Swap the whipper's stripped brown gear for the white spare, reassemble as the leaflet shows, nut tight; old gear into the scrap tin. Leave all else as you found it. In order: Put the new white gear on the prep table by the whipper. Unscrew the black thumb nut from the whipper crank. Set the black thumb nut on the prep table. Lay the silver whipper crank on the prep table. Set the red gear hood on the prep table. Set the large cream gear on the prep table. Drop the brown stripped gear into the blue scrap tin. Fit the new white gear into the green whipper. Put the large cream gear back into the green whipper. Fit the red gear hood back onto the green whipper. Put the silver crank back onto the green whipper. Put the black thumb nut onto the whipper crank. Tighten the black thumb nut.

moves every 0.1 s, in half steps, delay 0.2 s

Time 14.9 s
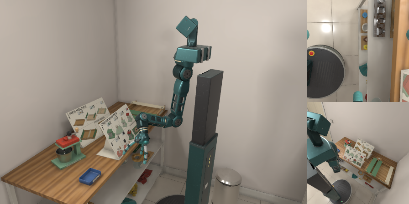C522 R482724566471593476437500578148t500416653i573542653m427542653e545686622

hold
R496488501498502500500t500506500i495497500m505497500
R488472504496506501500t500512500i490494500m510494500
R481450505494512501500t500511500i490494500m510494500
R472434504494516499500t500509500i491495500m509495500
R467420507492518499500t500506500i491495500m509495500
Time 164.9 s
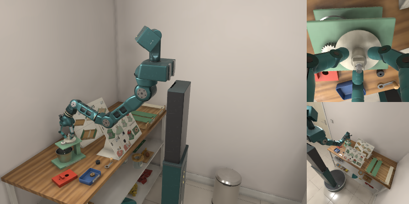C522 R361712606501600501595499530036t500474653i524514653m478513653e437672588

R549458461500486500500t500486500i512507500m488507500
R564472444500480500500t500483500i515508500m485509500
R548494427498480498500t500482500i516509500m484509500
R520512416498480498500t500482500i516509500m484509500
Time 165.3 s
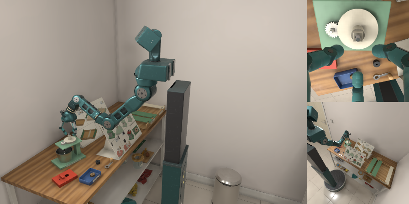C522 R369702600500600501593500537054t500464653i531518653m470517653e439674586

R499538419498480498500t500482499i516509499m484509499
R490558423498480498500t500482499i516509499m484509499
R486566425500478500500t500485500i514508500m486508500
R486566425500478502500t500491500i509505500
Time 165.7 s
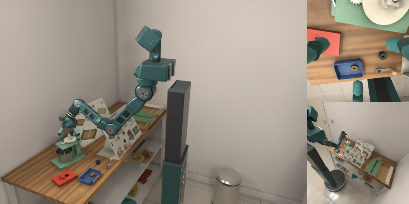C522 R373707583500600501586499550099t500442653i550529653m451528653e444680579

R488568425498480502500
R488568423498480500500
R486566425500478500500
R486564427500480502500
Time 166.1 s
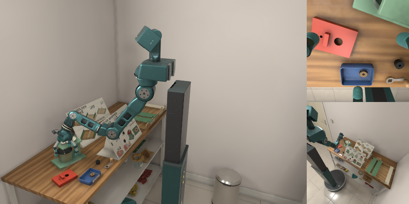C522 R370722567501600500577499563123t500430653i561535653m440535653e446683571

R488556437498484502500
R492546450498486502500
R493536466500490502500
R497530479500494502500
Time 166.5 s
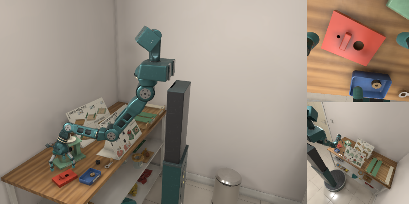C522 R367735552501600500568499573124t500430652i561535653m440535653e445682566

R499518492
hold
hold
hold
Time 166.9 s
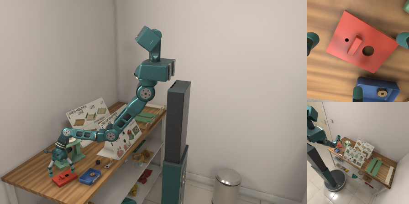C522 R367740548500600500565500576124t500430652i561535653m440535653e444682564

R500516500
R500536500
R502550500
R500554502500498500500
R500552502
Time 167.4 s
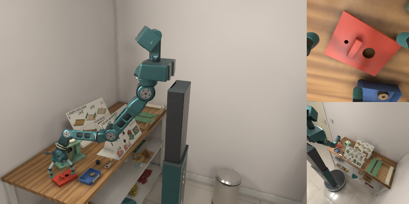C522 R367744548500600500565500576124t500430652i561535653m440535653e444681564

R500542500
R502526500
hold
hold
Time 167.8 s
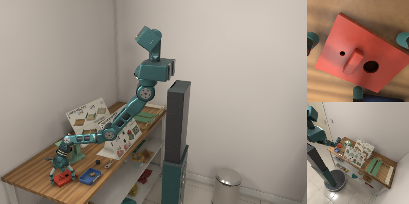C522 R367754548500600500564500577124t500430652i561535653m440535653e442680564

Rt500506500i498499500m501499500
Rt500512500i493496500m506497500
Rt500514500i490494500m509495500
Rt500508500i490494500m509495500
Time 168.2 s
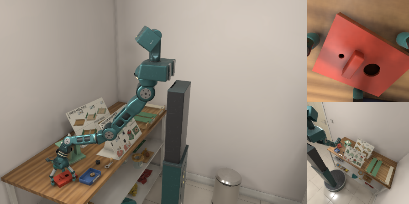C522 R367756548500600500564500577120t500433652i560535653m440535653e442680564

Rt500492500i491495500m509495500
Rt500493500i497498500m502499500
Rt500499500i493496500m507496500
Rt500508500i488493500m511493500
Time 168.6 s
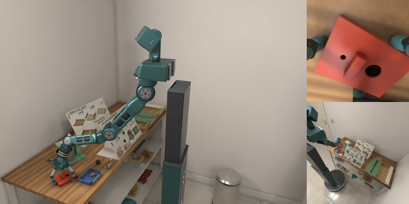C522 R367756548500600500564500577107t500437653i553531653m446531653e442680564

hold
hold
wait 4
R500482502
R499462504
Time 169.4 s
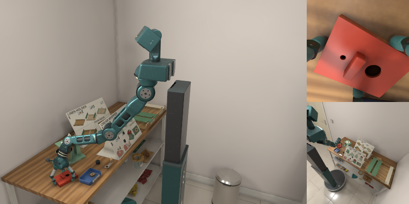C522 R367756548500600500564500577104t500441653i552530653m446531653e442680564

R503442517500502500500
R509430532500504498500
R509416544500506498500
R510410548500508500500
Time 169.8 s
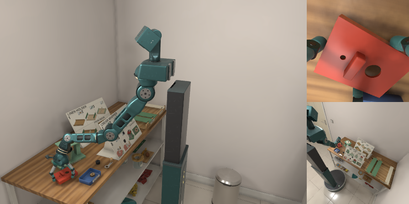C522 R367748550500600500565500576104t500441653i552530653m446531653e444682564

R510406550500508500500
R512406551500508498500
R510404550500506498500m512494500
R510404552500506498500
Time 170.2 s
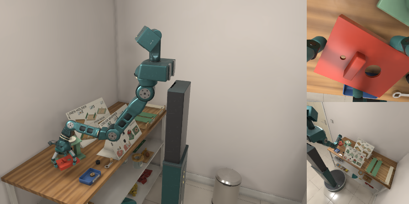C522 R369730560499600500569501573104t500441653i552530653m446531653e447683568

R505406556500508498500
R500414563500508498500
R483432576500500498500
R466454586500492498500i488494500m512494500
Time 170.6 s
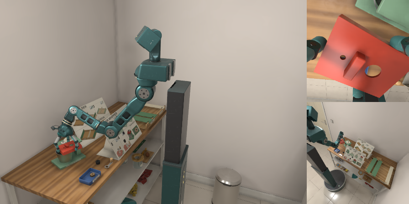C522 R371710571499600500572501569104t500441653i552530653m447531652e443680574

R453482590500488500500i488494500m512494500
R447500587500488500500i488494500m512494500
R454510573500488500500i488494500m512494500
R463512555500490500500i488494500m512494500
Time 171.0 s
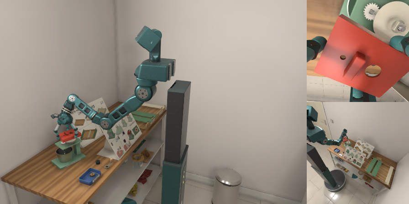C522 R365699588500600500570500572104t500441653i552530653m447531652e434670584

R478524533i488494500m512494500
R490534514502498502500i488494500m512494500
R497540504i488494500m512494500
R500536500i488494500m512494500
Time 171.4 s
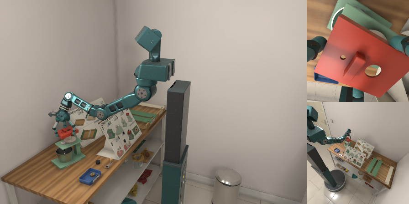C522 R357703601501600499565500576104t500441653i552530653m447531652e428659591

R500522498i488495500m512494500
Ri488495500m512494500
Ri488495500m512494500
Ri488495500m512494500
